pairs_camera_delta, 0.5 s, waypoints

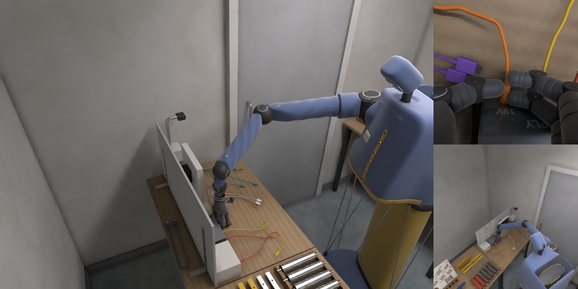R 24 451 1748, 3 89 45, 46 39 -80, 2, tips 0 -13 158, 15 11 159, -15 12 160. Base. Camera 1389, -3 -83 -56

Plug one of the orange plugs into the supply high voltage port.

position x=+0 y=-2 z=-1 grip=+27 thumb thumb_x=+0 thumb_y=-14 thumb_z=+1 index index_x=+0 index_y=+15 index_z=+1 middle middle_x=+0 middle_y=+13 middle_z=+0 | base forward=+0 left=+0 turn_left=+0.0
